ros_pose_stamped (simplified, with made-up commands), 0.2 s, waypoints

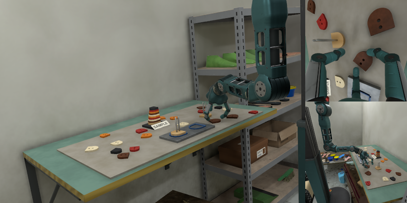R 461 -172 41, 42 -22 -88, -76 43 -48, 64, tips 0 -41 153, 34 20 152, -35 20 153. Base. Camera -428 905 409, 77 -61 -20, -64 -76 -11
pose: {position: {x: 0.4613, y: -0.1716, z: 0.0413}, orientation: {x: -0.490, y: 0.836, z: -0.209, w: 0.130}}
gripper: {position: 0.0639}
thumb: {thumb_x: 0.0000, thumb_y: -0.0409, thumb_z: 0.1528}
index: {index_x: 0.0345, index_y: 0.0199, index_z: 0.1522}
middle: {middle_x: -0.0346, middle_y: 0.0200, middle_z: 0.1527}
base: {forward: 0.0000, left: 0.0000, turn_left: 0.000}

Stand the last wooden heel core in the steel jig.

pose: {position: {x: 0.4621, y: -0.1716, z: 0.0533}, orientation: {x: -0.451, y: 0.856, z: -0.219, w: 0.129}}
gripper: {position: 0.0690}
thumb: {thumb_x: 0.0000, thumb_y: -0.0426, thumb_z: 0.1529}
index: {index_x: 0.0376, index_y: 0.0221, index_z: 0.1521}
middle: {middle_x: -0.0366, middle_y: 0.0210, middle_z: 0.1527}
base: {forward: 0.0000, left: 0.0000, turn_left: -0.001}
